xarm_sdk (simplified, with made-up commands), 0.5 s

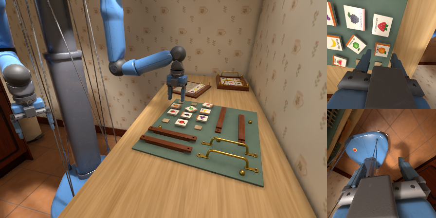R 159 -210 836, 0 0 -100, 0 -100 0, 94. L 316 396 865, 0 0 -100, -90 -45 0, 58. Base. Camera 945 -206 1233, -69 57 -44, 63 77 0
right.set_servo_cartesian([159.4, -210.2, 836.3, 180.0, 0.0, 0.0])
right.set_gripper_position(850)
left.set_servo_cartesian([316.4, 396.4, 864.6, -179.8, -0.1, -63.6])
left.set_gripper_position(527)
base.move(0.0, 0.0, 0.0)

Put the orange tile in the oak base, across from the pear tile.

left.set_servo_cartesian([315.5, 396.6, 834.0, -179.8, -0.2, -63.6])
base.move(0.0, -0.1, 0.0)
